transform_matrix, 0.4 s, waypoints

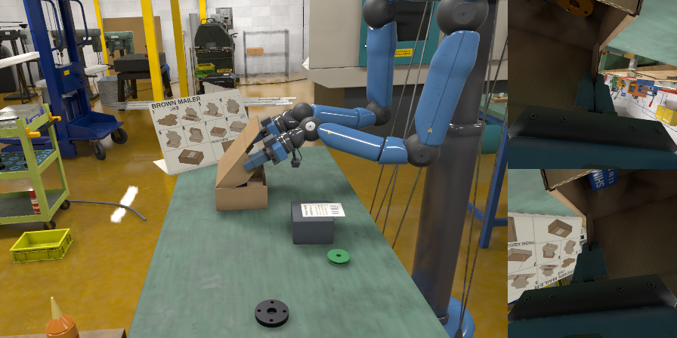R 559 -208 150, 87 -18 -45, 24 97 7, 2. L 593 11 151, 88 -8 -46, 6 100 -7, 6. Base. Camera 760 1156 616, -15 -91 -38, -98 18 -4
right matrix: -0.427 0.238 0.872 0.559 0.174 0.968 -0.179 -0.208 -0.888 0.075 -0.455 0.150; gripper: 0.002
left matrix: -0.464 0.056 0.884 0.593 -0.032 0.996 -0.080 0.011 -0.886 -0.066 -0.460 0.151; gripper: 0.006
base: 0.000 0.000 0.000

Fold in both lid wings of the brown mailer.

right matrix: -0.213 0.195 0.957 0.542 0.096 0.979 -0.178 -0.208 -0.972 0.054 -0.228 0.117; gripper: 0.000
left matrix: -0.237 0.109 0.965 0.576 -0.029 0.992 -0.119 0.016 -0.971 -0.056 -0.232 0.116; gripper: 0.000
